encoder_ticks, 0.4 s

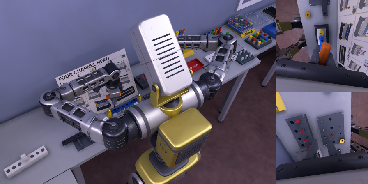R joints 96 64 -106 110 -91 79 -45, 408 -289 172, 0 0 -100, -100 -3 0, 26. L joints 85 31 -89 119 86 -91 -19, 347 74 199, 0 0 -100, 96 -27 0, 15. Torso joints 472. Base. Camera -383 428 1216, 54 -37 -76, -53 -84 3
3141,2772,840,3305,1010,2948,1534,26,3018,2406,1039,3398,3028,1012,1836,15,472,0,0,2048

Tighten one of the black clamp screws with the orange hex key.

3139,2771,839,3305,1008,2946,1535,26,3000,2405,1055,3407,3017,1000,2461,0,474,0,0,2048
